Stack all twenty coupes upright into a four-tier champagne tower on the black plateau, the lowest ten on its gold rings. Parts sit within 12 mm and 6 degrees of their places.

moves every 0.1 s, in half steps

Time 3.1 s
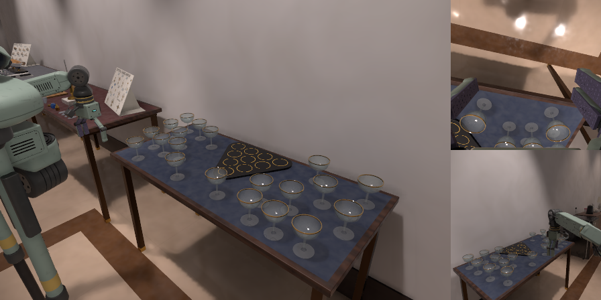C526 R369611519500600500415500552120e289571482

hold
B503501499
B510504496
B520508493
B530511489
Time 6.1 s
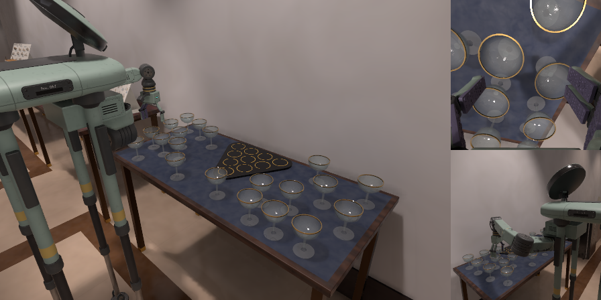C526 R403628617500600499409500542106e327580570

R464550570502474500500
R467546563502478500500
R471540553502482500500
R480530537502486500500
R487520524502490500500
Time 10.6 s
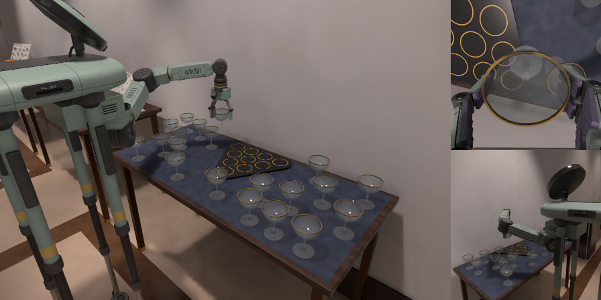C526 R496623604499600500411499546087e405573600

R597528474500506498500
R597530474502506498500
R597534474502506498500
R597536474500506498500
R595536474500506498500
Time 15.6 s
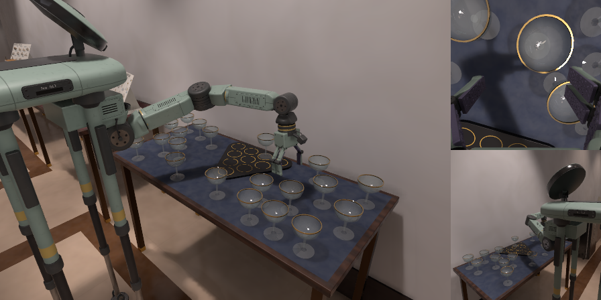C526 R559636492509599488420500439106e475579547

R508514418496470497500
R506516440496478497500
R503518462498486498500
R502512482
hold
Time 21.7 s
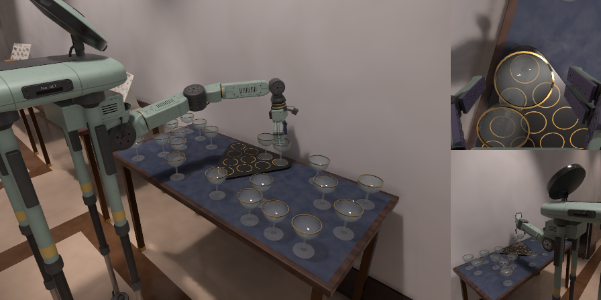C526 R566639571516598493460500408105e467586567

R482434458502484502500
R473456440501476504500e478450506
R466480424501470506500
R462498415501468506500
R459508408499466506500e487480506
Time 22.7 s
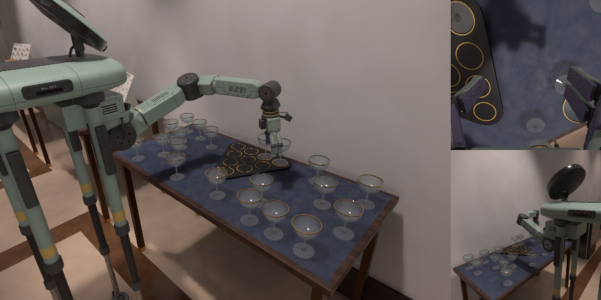C526 R546632525507600502521500402105e462574567

R460516404497464505500e520508480
R459518408497464505500
R458518406496464507500
R464516415497466505500
R468518426497470505500
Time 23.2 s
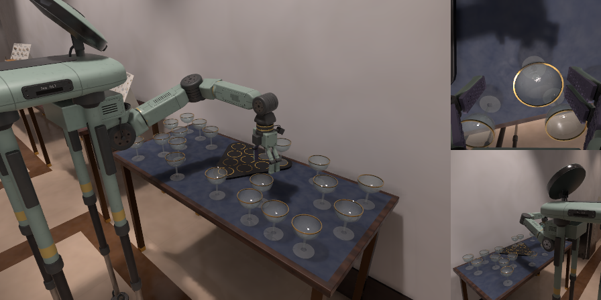C526 R536637500502600501552500414105e467574560

R476518446497480504500
R487518465498488502500
R493510484498494502500
R497504495
hold
hold
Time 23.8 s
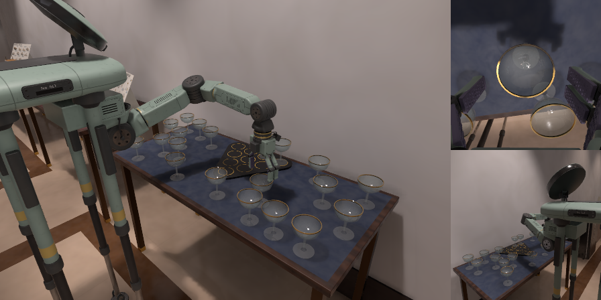C526 R533640493500600500559500419105e469574557

R502520500
R502540500
R500552500
R500550500
R500540500
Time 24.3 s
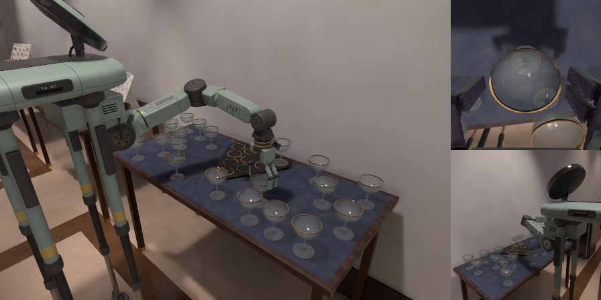C526 R533650494500600500559500419105e470579558

R500530500500500500473
R500516500
R498506500
hold
hold
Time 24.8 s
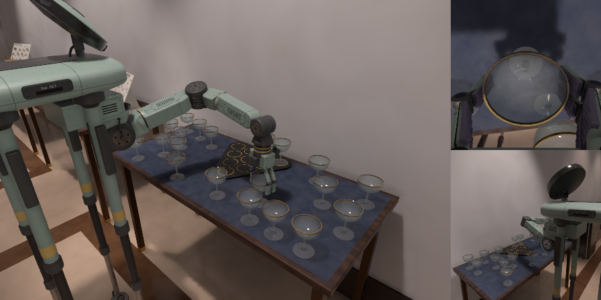C526 R533654493500600500559500419088e471581558

hold
R502498502
R502484502
R501466504
R501448516
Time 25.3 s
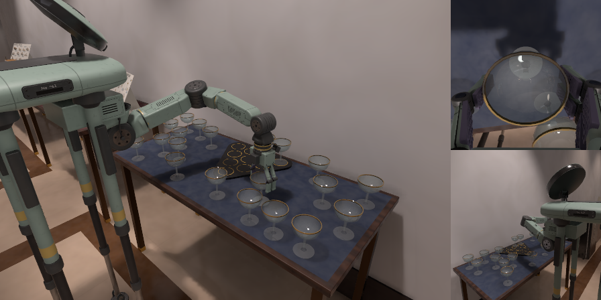C526 R533650494500600500559500419087e470579558

R504438533
R507448558
R511464578
R514484593
R513494600
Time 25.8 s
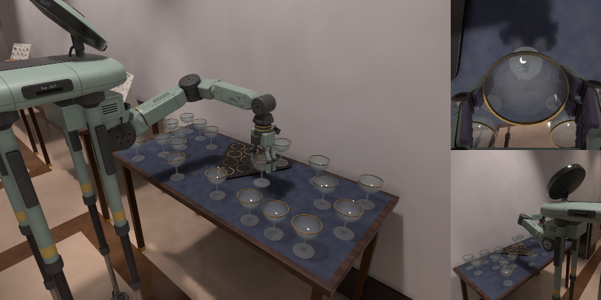C526 R535639511500600500559500419087e463575566

R512498604
R514498603
R514500603
R512500602
R514498605
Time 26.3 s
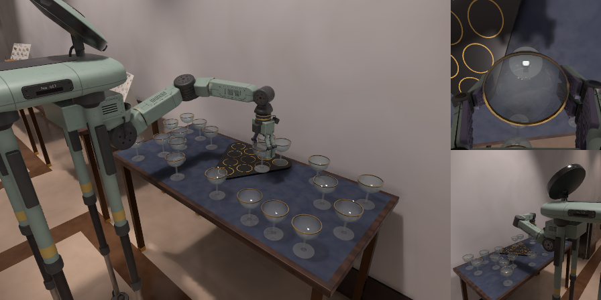C526 R539639540500600499559500419087e456577576

R512500602
R511504590
R511508578
R508514555
R505516536
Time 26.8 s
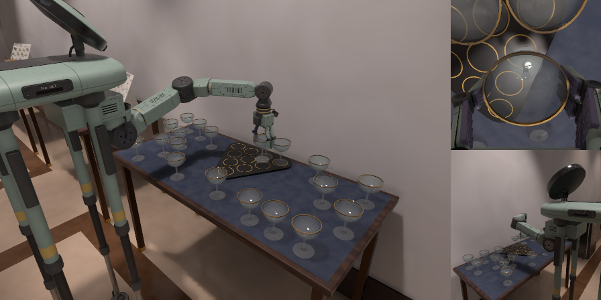C526 R541641562500600499559500419087e453580580

R503510517
hold
hold
hold
R504516503
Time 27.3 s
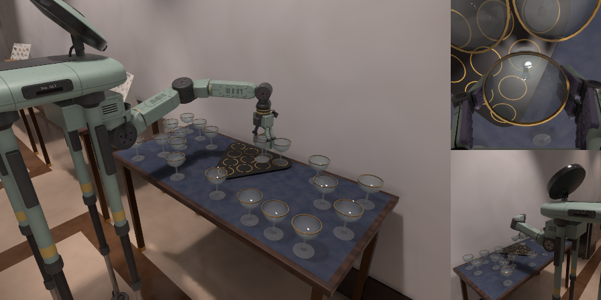C526 R542642565500600500559500419087e452581581

R505532507
R505536507
R504528503
R500520500
R500514500500500500519
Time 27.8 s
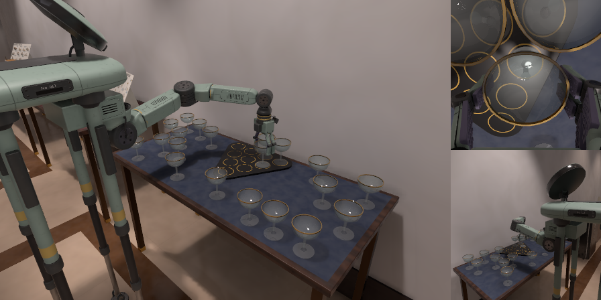C526 R543650566500600500559500419087e453585581

hold
R500502500
hold
hold
hold
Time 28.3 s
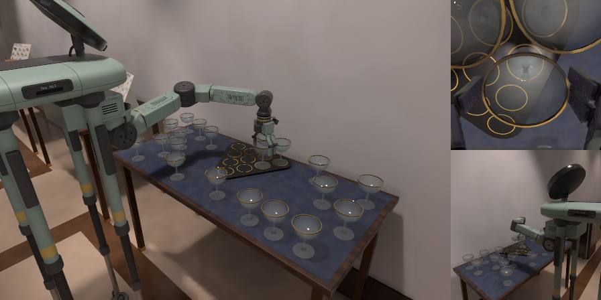C526 R543651566500600500559500419106e454586581

R500496500
R500482500
R500462500
R498440498
R497424493500502500500
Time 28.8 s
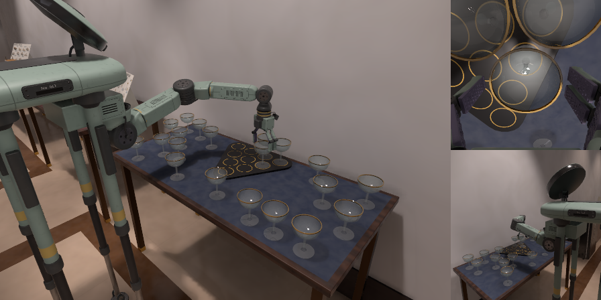C526 R542645566500600500559500419106e453582581

R495422475500506500500
R491432453500512500500
R483456431500518500500
R478478414502522500500
R476498404500524500500
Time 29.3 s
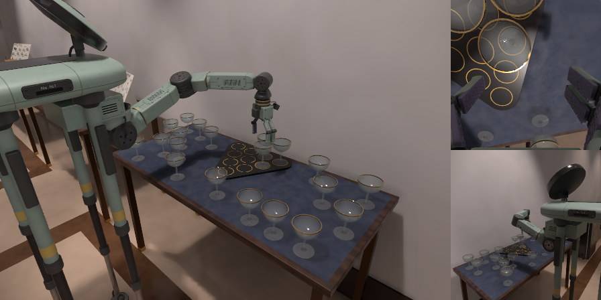C526 R539629551500600501548500412106e452574578

R478506398500526502500
R476510395500528502500
R474510393500528502500
R474510393498526500500
R474510393498526500500
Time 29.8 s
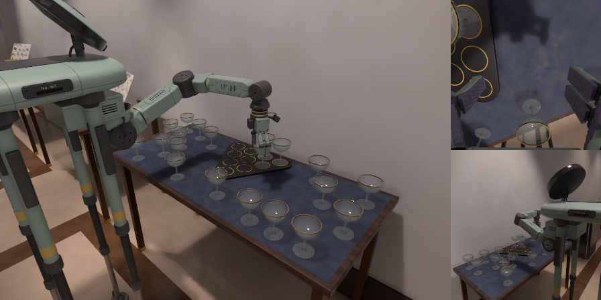C526 R532631522500600501524501403106e457572572

R474510395500526502500
R474510395500526502500
R474510393498528500500
R476510395498528500500
R476510397500526500500
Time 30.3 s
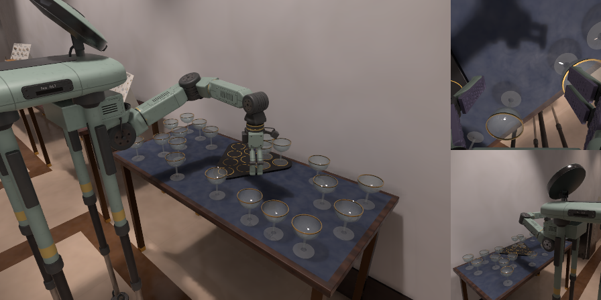C526 R526633493500600501498501400106e466573561

R474512395500526500500
R476516404498524500500
R481518421498520500500
R487518442500516500500
R491516462500510500500
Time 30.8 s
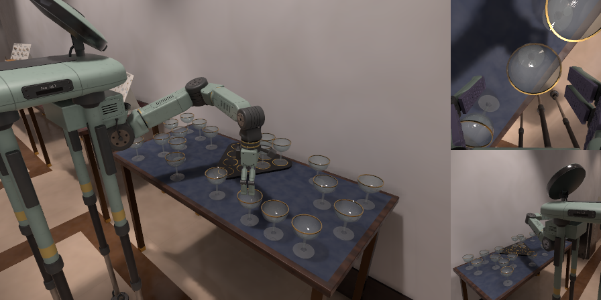C526 R520638469500600501477501403106e474575547

R497510483
R498504498
hold
R500500500
R502504500
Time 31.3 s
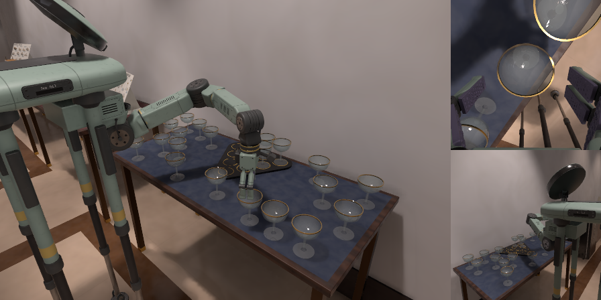C526 R520639467500600501476501403106e475576546

R502520500
R500538500
R500550500
R500552502
R500544502
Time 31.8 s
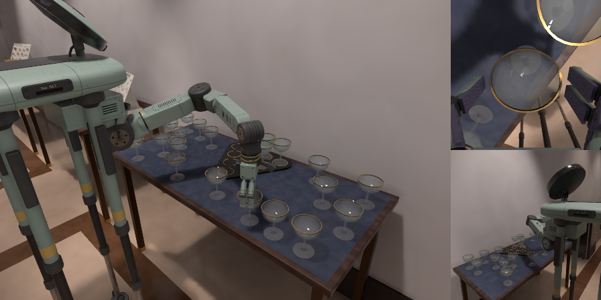C526 R520649467500600501476501403106e476580546

R500530500498502500473
R498516498
R500506500500500500500
hold
hold
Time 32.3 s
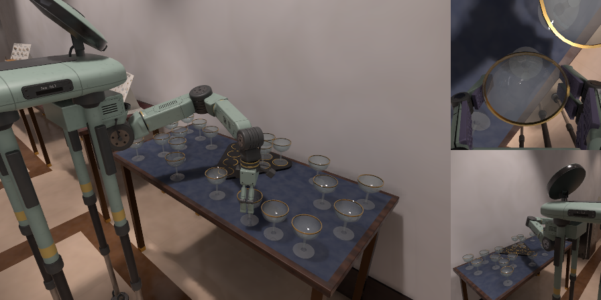C526 R520654467500600500475500403088e477582546

R500500500
R500498500
R500484502
R501466504
R500448518
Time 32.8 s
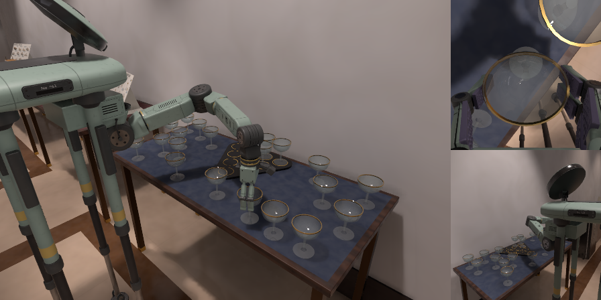C526 R520650468500600500475500403088e476581547

R501438537
R502444560500502500500
R504454582500504502500
R506462595500506502500
R505462597
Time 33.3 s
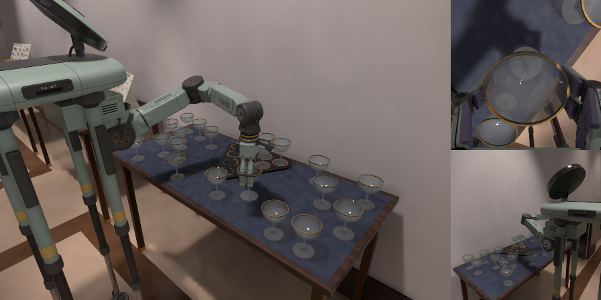C526 R520636486500600499473499404088e467575560

R505466599502504500500
R504468603502504500500
R504470601502504500500
R506472601502504500500
R506472601500504500500
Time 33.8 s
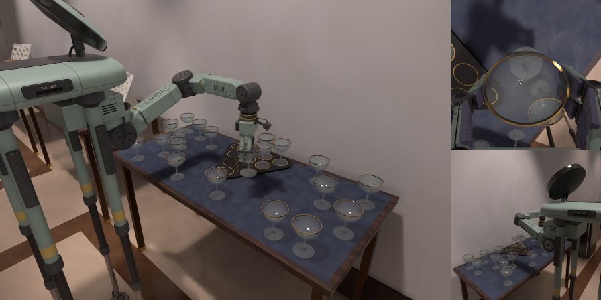C526 R522628514500600500469500405088e455572574

R506472603500504500500
R504474601502504500500
R504472601502504500500
R506472601500504500500
R506472601500504500500
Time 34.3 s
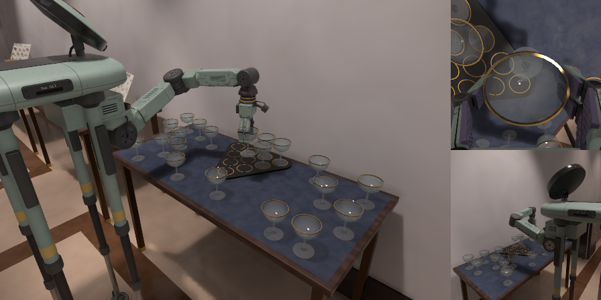C526 R523620542500600499465499406088e444572584

R506472601502504500500
R504474601502504500500
R504480601502504500500
R505490597500504500500
R504514584502504498500
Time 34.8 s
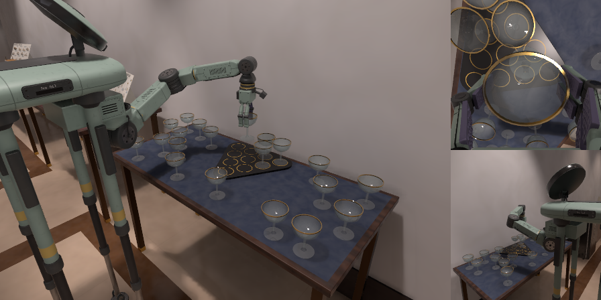C526 R524614569500600499461499408088e438573588

R504540572502504498500
R504566552
R502584533
R500586518
R500576510
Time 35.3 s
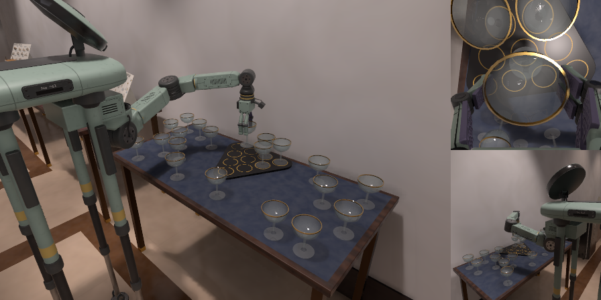C526 R525633582500600500459500409088e435582593

R501556506
R499540504
R500518502
hold
hold
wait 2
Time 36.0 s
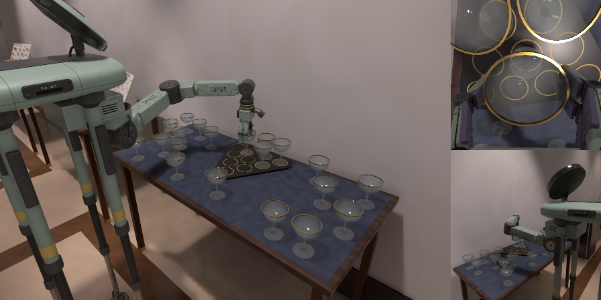C526 R525642583500600500459500409088e435586594

R505516497e504514501
R509532496e512528500
R509538498e510524500
R506530499e502512500
R502520500
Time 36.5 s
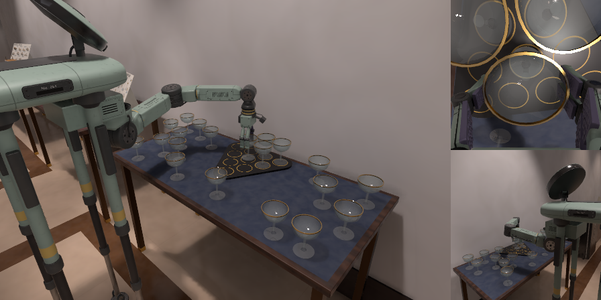C526 R526649583500600500460500409088e437591594

R500514500500502500518
R500508500
hold
hold
hold
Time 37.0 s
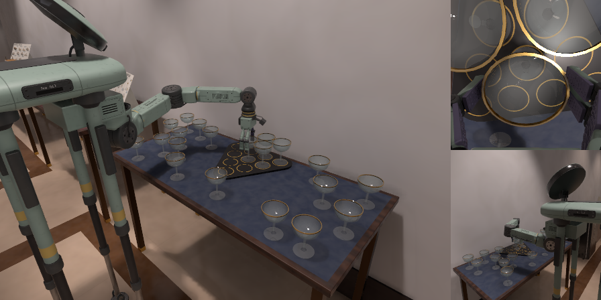C526 R526651583500600500459500409105e437592595

hold
R500496500
R500482500
R500464500
R500442498
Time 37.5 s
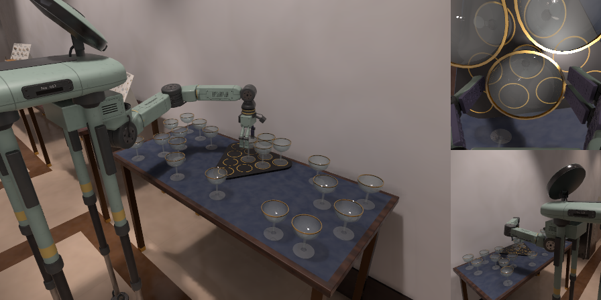C526 R526647583500600500459500409106e437590594

R499426494
R501424476500504500500
R505432454500508500500
R508454430500514502500
R507474414500516502500
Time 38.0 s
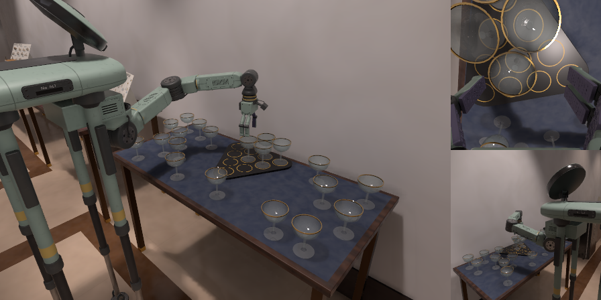C526 R527629573500600500453500412106e439581590

R507490404500518500500
R508498398500520500500
R509502394500520500500
R511502394500520500500
R509504394498520500500
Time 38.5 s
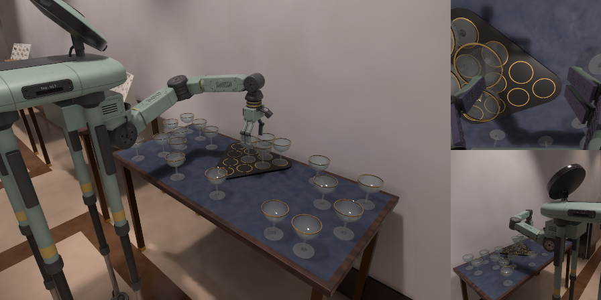C526 R530628548500600501439501421106e449579583

R509508394498518500500
R509510394500520500500
R511510394500520500500
R509510392498520500500
R508510398498520500500
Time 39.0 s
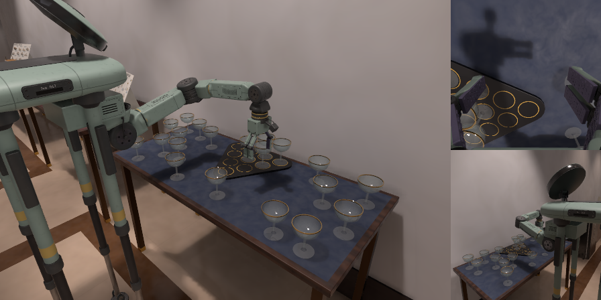C526 R533631515500600500424500435106e462580570

R509510394500520500500
R509510392500520500500
R509508392498520500500
R509508396498520500500
R510510398500520500500
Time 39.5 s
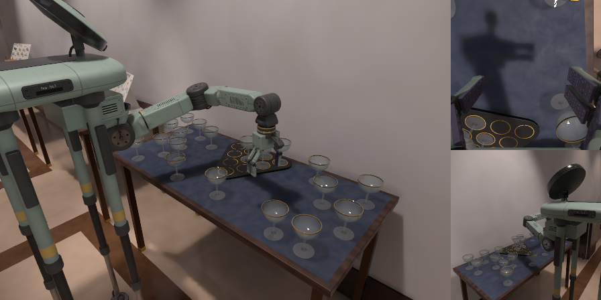C526 R535633486500600500413500450106e474581552

R509510394500520500500
R509508396500518498500
R509510396498520498500
R509512404498518498500
R508512420500514500500
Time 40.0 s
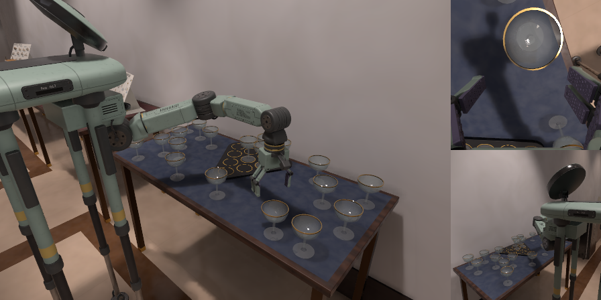C526 R538636458500600500406500467106e482584528

R506514440500512500500
R503518462498508498500
R501512484
hold
R500500500
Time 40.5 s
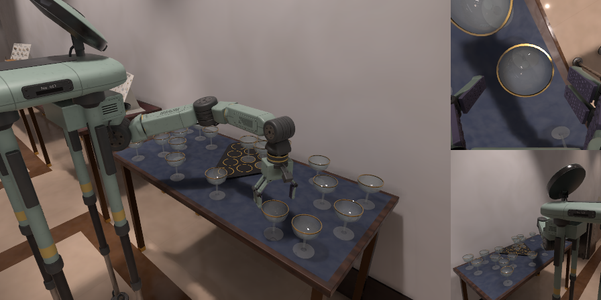C526 R539639449500600500404500473106e483586519

hold
R500504500
R500520500
R502540500
R502552500
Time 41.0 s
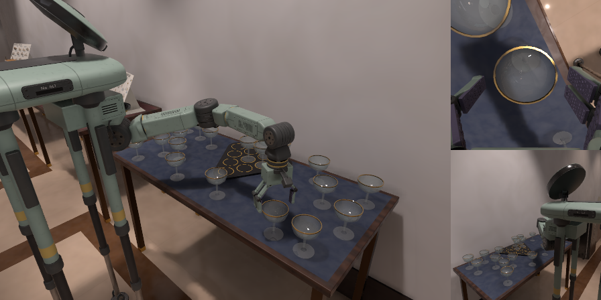C526 R539645449500600500404500473106e483588520

R500552500
R500542500
R500530500500500500473
R500516500
R500508500
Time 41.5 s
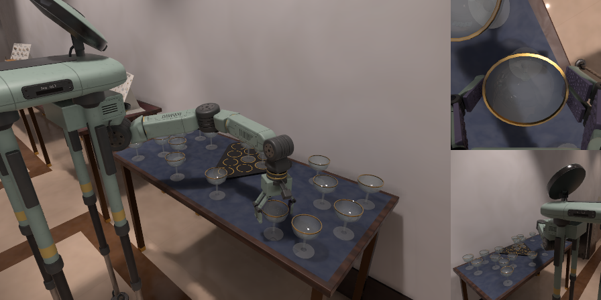C526 R539654448500600500404500473097e484593520

hold
hold
hold
R500496502
R500482502
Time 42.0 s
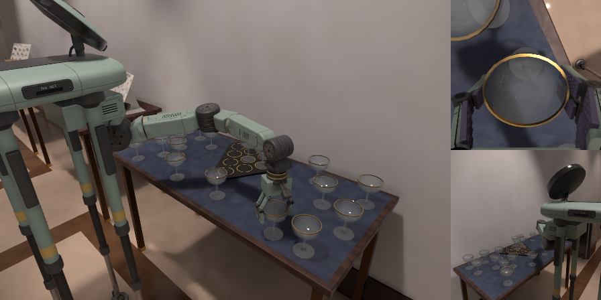C526 R539653449500600500404500473087e484593520

R499464504
R496446518500504500500
R493438537500508500500
R489446563500514500500
R486468581500520502500
